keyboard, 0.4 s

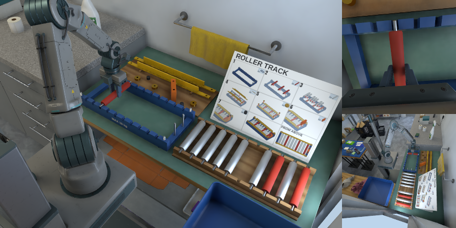R -231 849 991, 0 100 1, 83 0 -56, 27. Base. Camera 912, 1 70 71, 100 -1 0

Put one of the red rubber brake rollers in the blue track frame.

> f8 z15
